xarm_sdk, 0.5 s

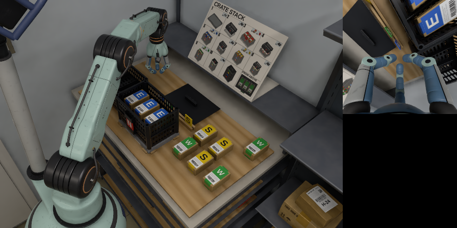R 539 342 225, -2 -1 -100, -46 89 0, 16, tips 0 -17 144, 14 8 144, -14 8 144. Base. Camera -100 -584 1091, 43 55 -71, 79 -61 0
arm.set_servo_cartesian([538.7, 341.6, 225.0, -179.9, -1.1, -152.5])
arm.set_gripper_position(97)
arm.move_thumb(0.0, -17.0, 144.4)
arm.move_index(13.5, 7.8, 144.0)
arm.move_middle(-13.6, 7.8, 144.0)
base.move(0.0, 0.0, 0.0)

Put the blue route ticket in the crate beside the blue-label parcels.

arm.set_servo_cartesian([557.8, 353.0, 132.2, -179.8, -0.2, -149.3])
arm.set_gripper_position(132)
arm.move_thumb(0.0, -19.2, 146.6)
arm.move_index(16.5, 9.4, 147.0)
arm.move_middle(-16.5, 9.3, 147.0)
base.move(0.0, 0.1, 0.0)
